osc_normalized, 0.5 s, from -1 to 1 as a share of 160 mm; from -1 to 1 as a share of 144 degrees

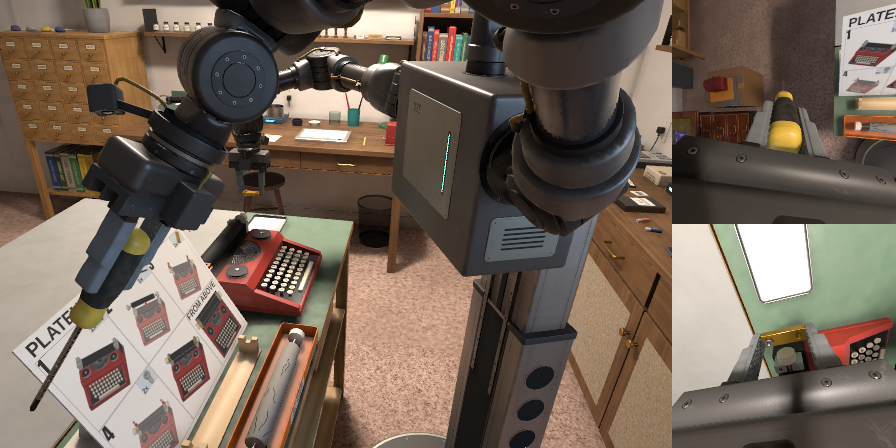R 424 -581 964, 0 0 -100, -94 35 0, 51. L 564 320 1246, 56 15 -81, -48 -74 -47, 29. Base. Camera 437 704 1472, -19 -88 -44, -98 20 2

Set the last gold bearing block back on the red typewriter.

[0.241, 0.474, -0.025, 0.000, 0.000, 0.000, 0.24, 0.000, 0.000, 0.000, 0.000, 0.000, 0.000, 1.00, 0.000, 0.000, 0.000]
